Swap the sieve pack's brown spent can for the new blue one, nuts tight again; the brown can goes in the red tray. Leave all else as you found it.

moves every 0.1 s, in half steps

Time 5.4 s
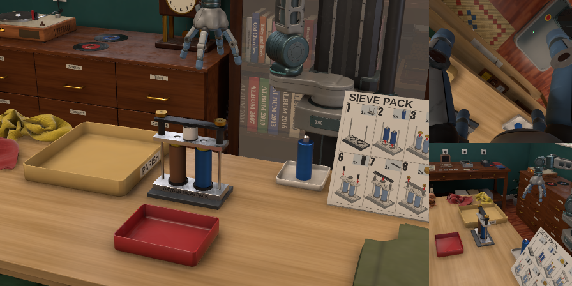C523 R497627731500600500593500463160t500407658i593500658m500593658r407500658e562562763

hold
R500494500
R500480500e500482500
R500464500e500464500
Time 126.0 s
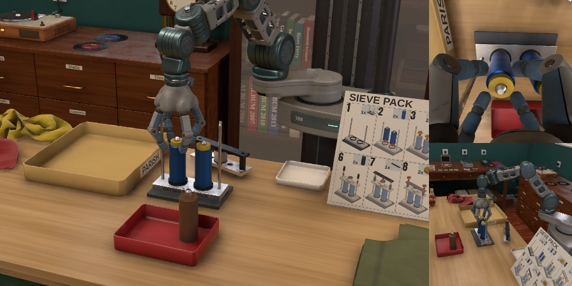C523 R476652620500600500544499410062t500459657i540500657m500540657r460500657e517566676

R500424500t500484501m500517501r483500501
R501414498i507500500
R502412501m500502500
R505416506502502501500r499500500
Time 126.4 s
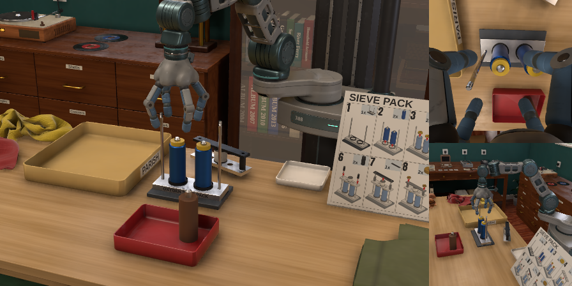C523 R476635620500600499544499410094t500443657i556500657m500556658r444500658e519563678

R513428516502506501500
R533456543501510498500
R552486568501514498500
R564512586500518500500
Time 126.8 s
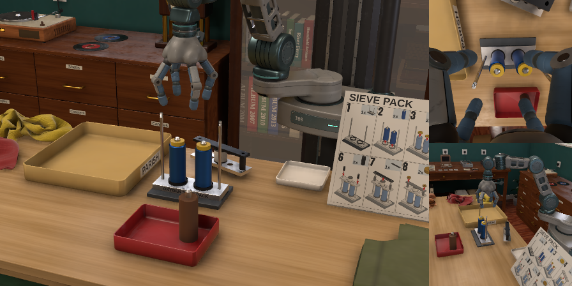C523 R482625629500600500538500407095t500443657i557500657m500557657r443500658e526556687

R571534591500520500500
R569552590501520498500e538476592
R565564585501518498500
R556582573501520498500
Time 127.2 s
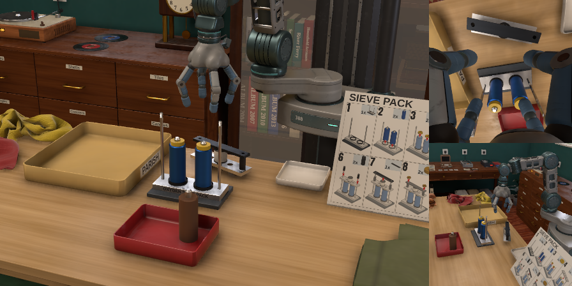C523 R497635648499600500524500403095t500443657i557500657m500557657r443500658e535550707

R546596557501520498500
R530600538500518497500
R517594524500516497500
R509572511501512498500
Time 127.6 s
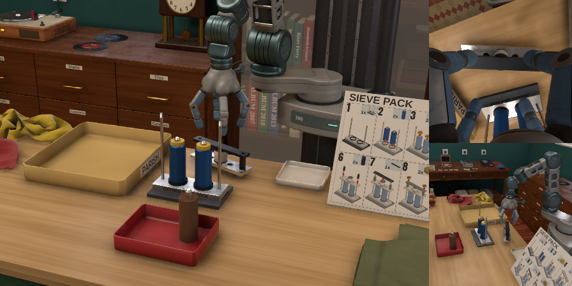C523 R504656657500600500510500400095t500443657i557500657m500557657r443500658e535550709

R503544502500506500500
R502520501
hold
R500500500500500500500
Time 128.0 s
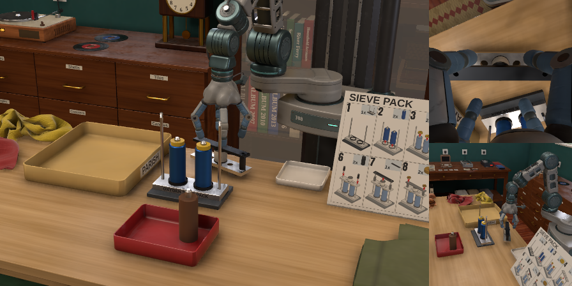C523 R505662658500600500507500400095t500443657i557500657m500557657r443500658e534551706

hold
R500502500
R500514500
R500532500
R498556499
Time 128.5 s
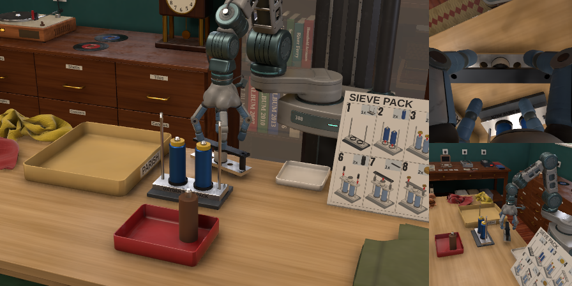C523 R505666658500600500507500400095t500443657i557500657m500557657r443500658e532552703

R498574499
R500572500
R499556502
R500538503
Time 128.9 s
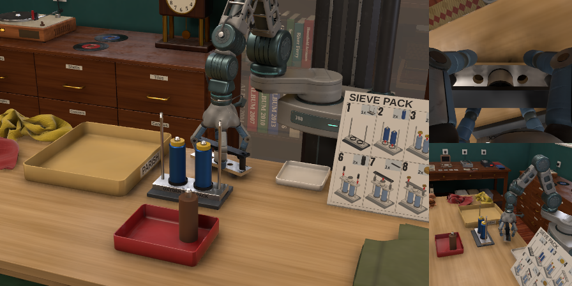C523 R505680658500600500507500400095t500443657i557500657m500557657r443500658e526556693

R500526500
R500512500
hold
hold
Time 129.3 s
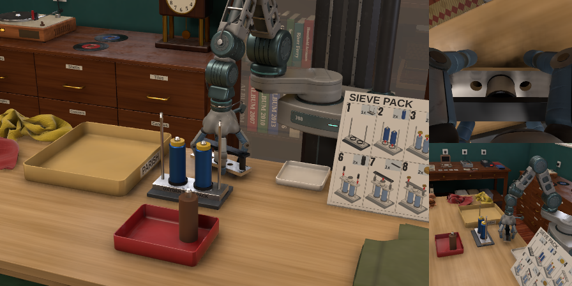C523 R505684658500600500507500400095t500443657i557500657m500557657r443500658e525558691

R500500500t500512500i488500500m500488500r512500500
hold
Rt500512500i488500500m500488500r512500500
Rt500501500i499500500m500498500r502500500
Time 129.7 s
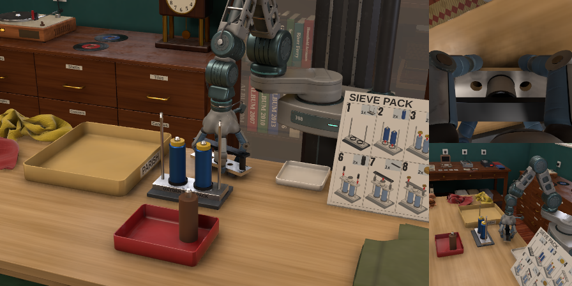C523 R505684658500600500507500400076t500452658i548500657m500548658r452500658e525558691

Rt500512497i483500496m500482495r518500495
Rt500524492i465500487m500464486r536500486
Rt500532487i453500478m500453477r547500477
Ri455500479m500455478r545500478
Ri456500479
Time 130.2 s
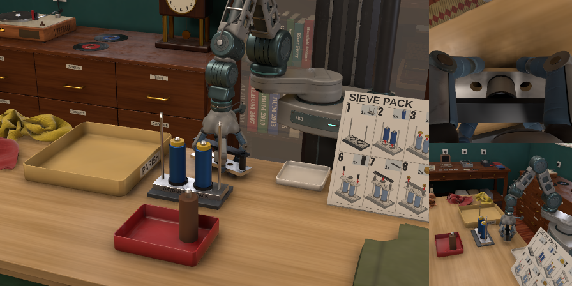C523 R505684658500600500507500400069t500456656i543500657m500544657r456500657e525558691

hold
Rt500529489
hold
R500494500
R500486500
R500474500497500500500
R500458500497498500500
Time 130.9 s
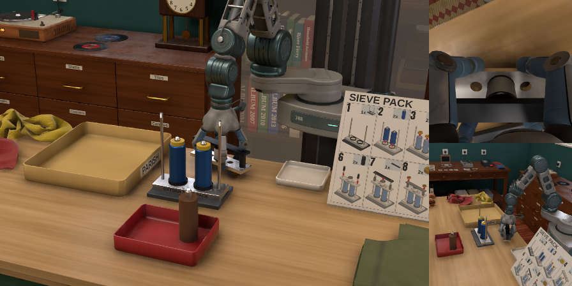C523 R505681658500600499507499400069t500456656i543500657m500544657r456500657e526557693

R500436497500494500500
R497418490500492500500
R491410481500490500500
R485406472501488498500
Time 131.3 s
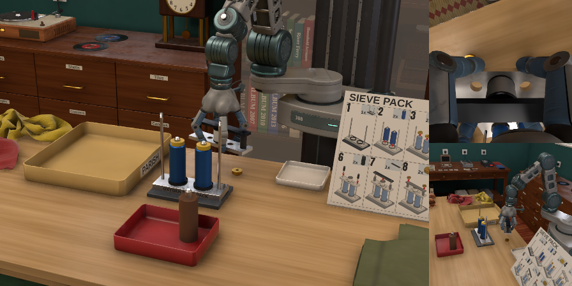C523 R504668656500600498511498401069t500456656i543500657m500544657r456500657e532552703

R480406462501488498500
R477410452500488500500
R475416446500486500500
R469422439502486501500e486508471
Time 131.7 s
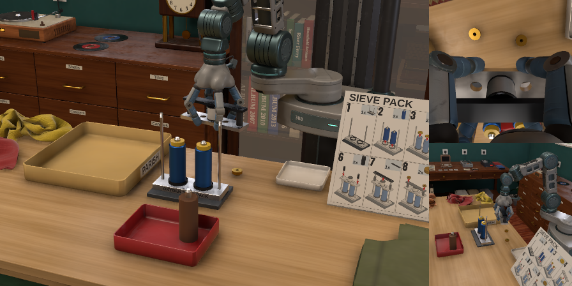C523 R499646646500600499522499402069t500457656i543500657m500544657r456500657e534551703

R467428433502488501500
R466432430500490500500
R464438429500488500500
R464444429499488502500
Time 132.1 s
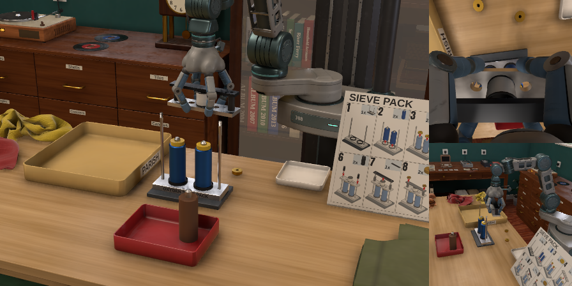C523 R491631632501600500531500405069t500457656i543500657m500544657r456500657e529554692

R467456435499488502500
R471474443499488502500
R479494456499490502500
R486514471499492502500
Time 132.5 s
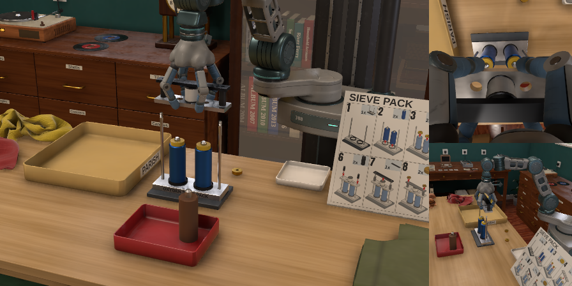C523 R485625619500600500539500408069t500457656i543500657m500544657r456500657e525558680

R493520485
R496518495500498500500
R500512500
R500510500
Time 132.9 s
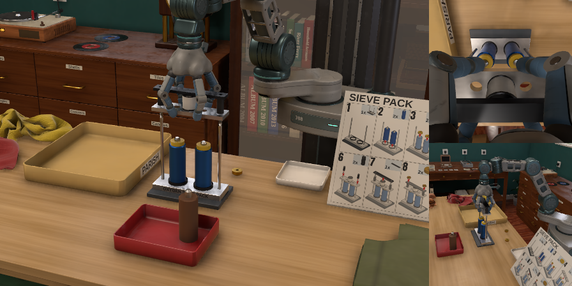C523 R484630617500600500541500409069t500457656i543500657m500544657r456500657e524560678

R502506501499500502500
hold
hold
hold
hold
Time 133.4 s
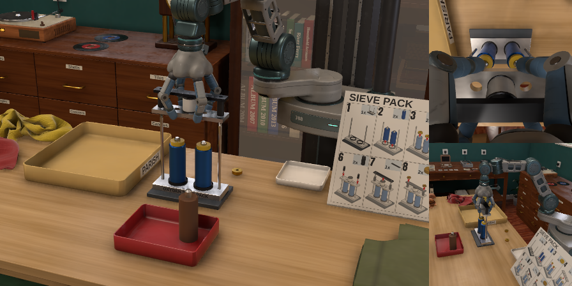C523 R484631617500600499541499409069t500457656i543500657m500544657r456500657e524560678

R500504500
R500510500
R499514502
R499512502
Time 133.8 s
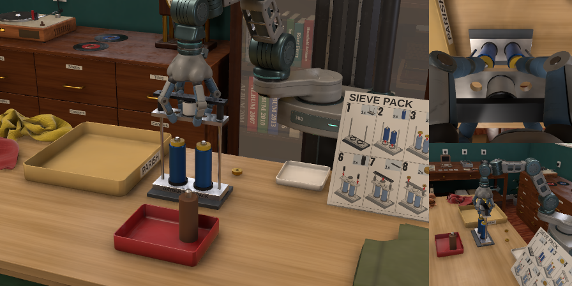C523 R484634618500600499541499409069t500457656i543500657m500544657r456500657e524560678

R502506501
hold
hold
R500498500
hold
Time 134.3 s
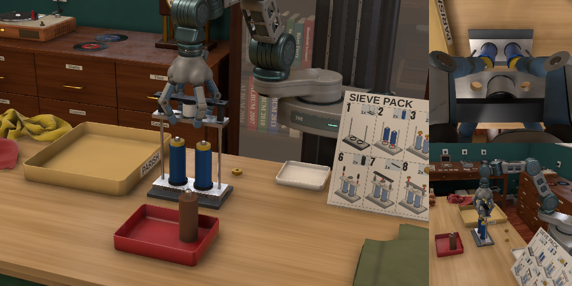C523 R484634618500600499541499409069t500457656i543500657m500544657r456500657e524560678

R500502500
R500506500
R500506497
hold
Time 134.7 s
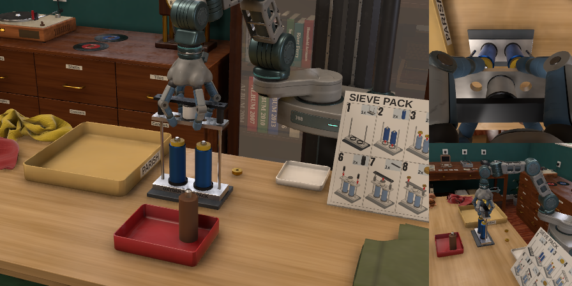C523 R484636617500600499542500409068t500457656i544500657m500544657r456500657e523560678

R502498501
R502498504
R503498502
R501498498
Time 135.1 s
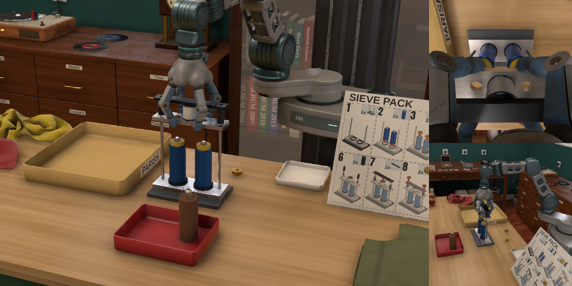C523 R484636618500600499541499409069t500457656i543500657m500544657r456500657e524560678

R498498499
R496498502
R498498503
R502498504
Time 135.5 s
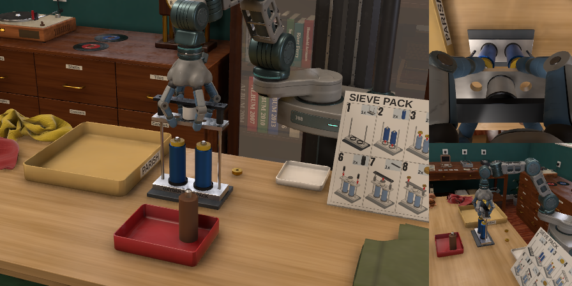C523 R484636618500600499542499409069t500457656i543500657m500544657r456500657e523560678

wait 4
Rt500528490i456500478m499455479
R502498504
hold
hold
R502500501
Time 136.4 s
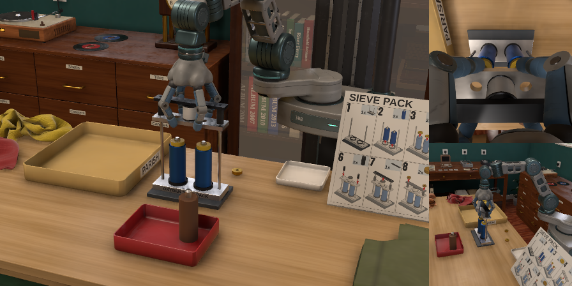C523 R484636618499600499542499409069t500457656i543500657m500544657r456500657e524560678

R500500500
R500502500
R500502500
R500502500
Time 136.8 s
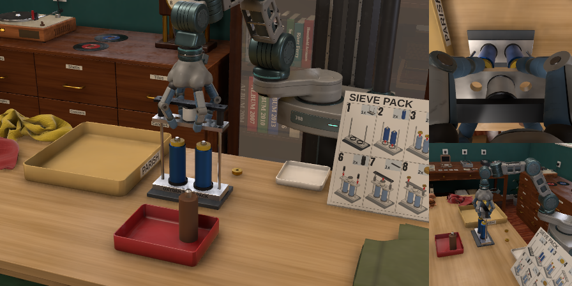C523 R484637618500600499542499409068t500456656i543500657m500544657r456500657e523560678

hold
R500500500
R500500500
R500502500
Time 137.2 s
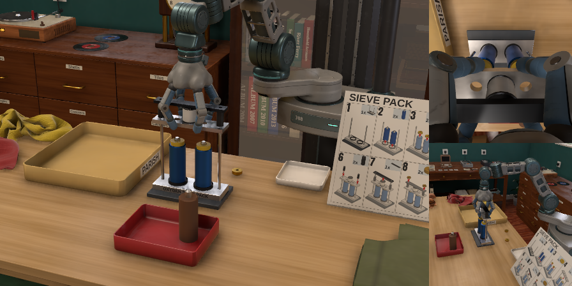C523 R484638618500600499541499409069t500456656i543500657m500544657r456500657e523561678

R500502500
hold
hold
hold
R502492501m499455479
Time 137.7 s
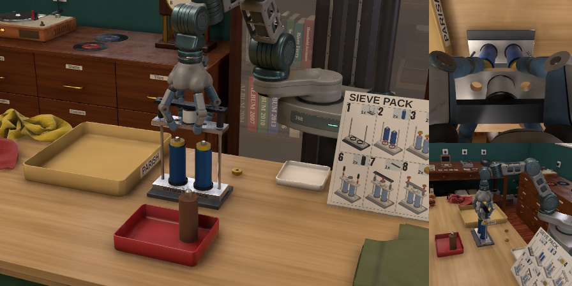C523 R484639618500600499541500409069t500456656i543500657m500544657r456500657e523561678

R502488501m499455479
R500486500m499455479
R500488500m499455479
R501492498m499455479
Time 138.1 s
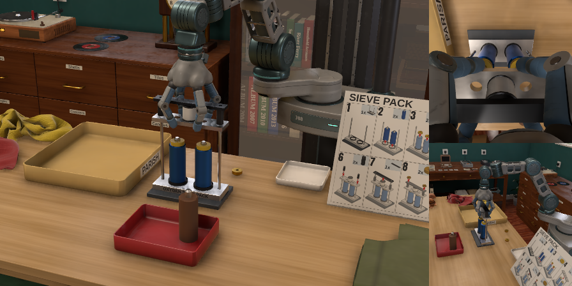C523 R484637618500600499541499409069t500456656i543500657m500544657r456500657e523560678

R500494497m499455479
R502498501m499455479
R502498504m499456479
R503498502m499455479
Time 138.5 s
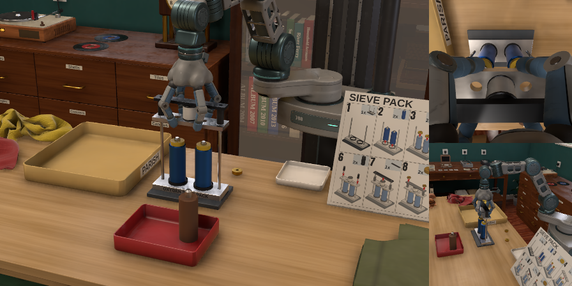C523 R484636618500600499542499409068t500456656i543500657m500544657r456500657e524560678

R503498500m499455479
R500500500m499455478
R496498502m499455479
R496498502m499456478
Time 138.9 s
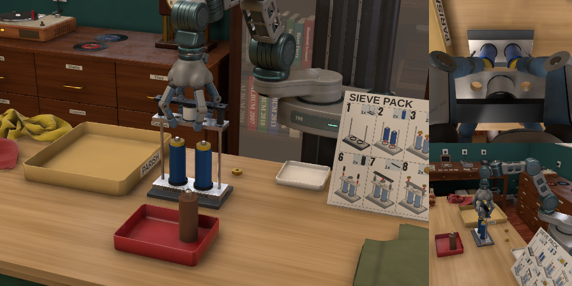C523 R484637618500600499542499409068t500456656i543500657m500544657r456500657e523560678

R500498500i456500477m499456478
R502502501m499455478
R502504501m499455478
R500502500m499455478
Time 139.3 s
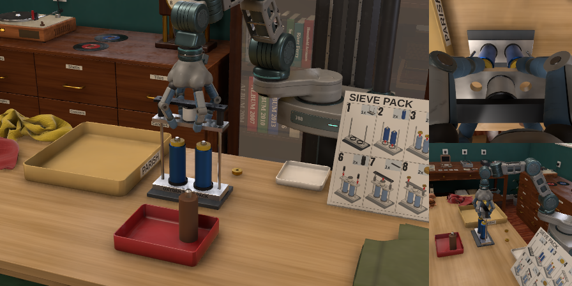C523 R484637618500600499542499409068t500457656i543500656m500544657r456500657e523560678

R500500500m499455478
R500500500m499456478
Rm499456478
R500502500m498456478
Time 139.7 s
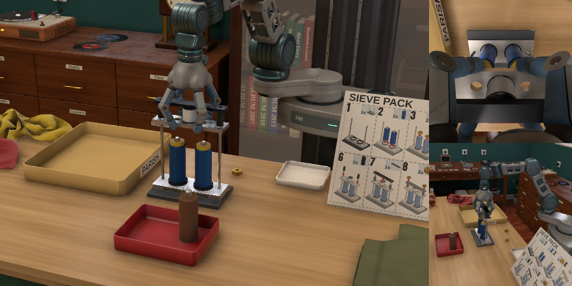C523 R484638618500600499541499409069t500456656i543500656m500544657r456500657e523560678

R500502500m498456478
Rm498456478
Rm498455478
Rm498456478
Rm498456478
R500500500m498456478
R502508501m498456478
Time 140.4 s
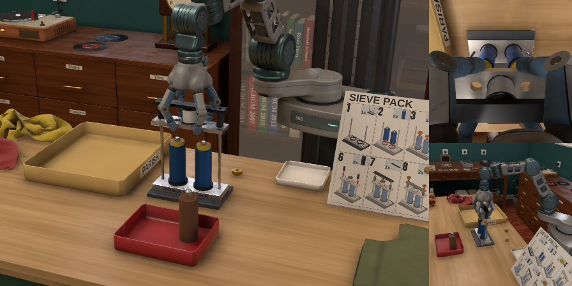C523 R484639618500600499541499409069t500456656i543500656m500544657r456500657e523561678

R502516501m498455478
R500526500m498456478
R500532500m498456478
R500530500m498456478
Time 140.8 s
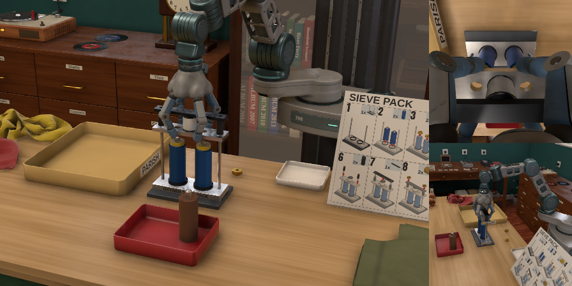C523 R484645618500600499541499409069t500456656i543500656m500544657r456500657e523562677

R499524502m498456478
R500520500m498456478
R502516501m498455478
Rm498456478
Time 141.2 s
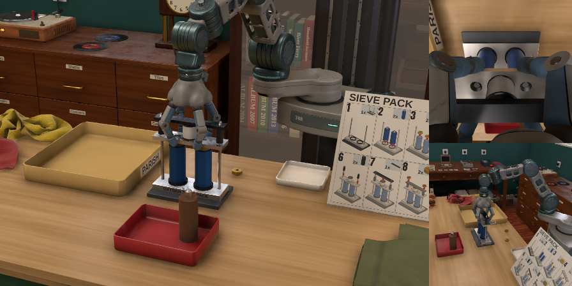C523 R484650618500600499541499409068t500456656i543500656m500544657r456500657e522563676

Rm498456478
Rm498455478
R500498500m498455478
Rm498455478
Rm498456478
Rm498456478
R500500500m498455478
Rm498455478
Rt500527490m498455478
Rm498455478
Rm498456478
Rt500514496i476500491m499476492r524500492
Rt500501500i501500500m500500501r499500500
R501500498503500500500t500498500i502500500m500502500r498500500
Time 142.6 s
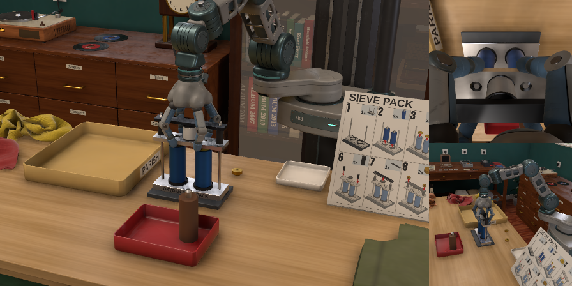C523 R484650618500600499541499409071t500455656i544500656m500545657r455500657e522563676

Rt500496500i503500500m500504500r496500500
R498494499500500500500t500492500i508500500m500508499r492500500
R499480502t500491501i509500501m500509500r491500500
R499458502i509500501
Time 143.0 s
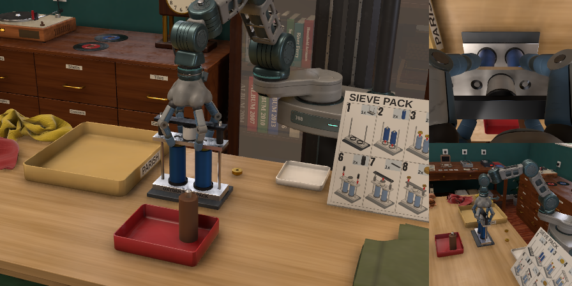C523 R484648618500600500542500409085t500448657i551500657m500552657r448500657e522562676

R500436500t500497501i504500501m500503501r497500501
R501420498t500500501i501500500
R501414498t500501500i499500500m500499500r501500500e505494506
R507422507500494500500
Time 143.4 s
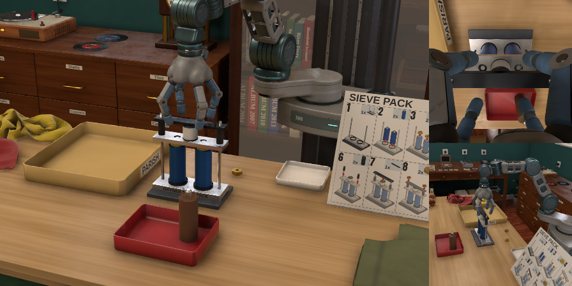C523 R484634617500600500542500409091t500445658i555500657m500555658r445500658e524560678

R520436521500486500500
R543456540501478498500
R565486560503472500500
R578512574500470500500
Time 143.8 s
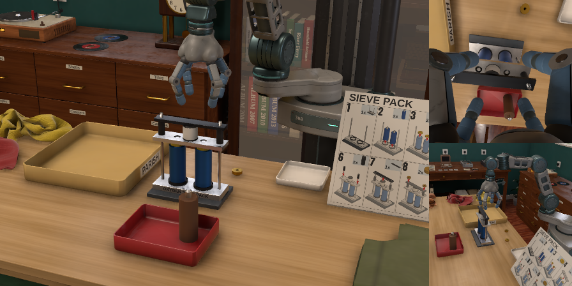C523 R493623626500600500555500416090t500446657i555500657m500554657r446500657e530555688

R583530577500470500500
R576550573501470498500
R566572563501468498500
R555590551501466498500
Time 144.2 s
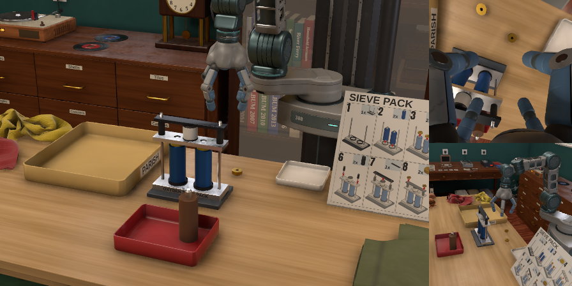C523 R509634641499600499573500432090t500446657i555500657m500554657r446500657e538550705

R541602539501466498500
R528612527501468498500
R516616516501468498500
R509612509500472500500
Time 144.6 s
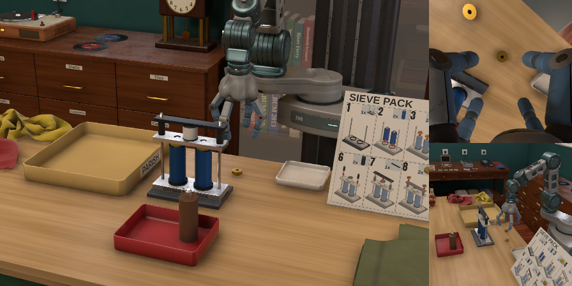C523 R516657647500600500588500452090t500446657i555500658m500554657r446500657e537551702

R505602503500476500500
R500582500499480502500e480526452
R498554499497486500500
R499528502
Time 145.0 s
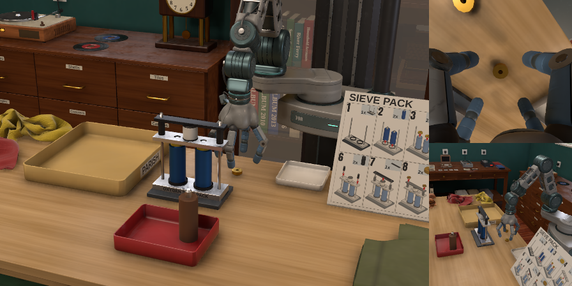C523 R517675648500600500594500466090t500446657i555500658m500554657r446500657e533556692

R500510500500498500500
hold
hold
hold
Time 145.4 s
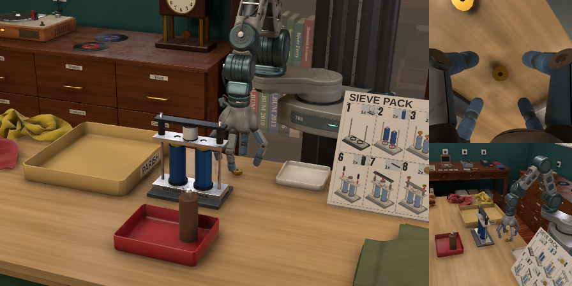C523 R517677648500600500594500467090t500446657i555500658m500554657r446500657e532556691

hold
R498510499t500506500i494500500m500494500r506500500
R498522499t500512500i488500500m500488500r512500500
R500532500t500512500i488500500m500488500r512500500
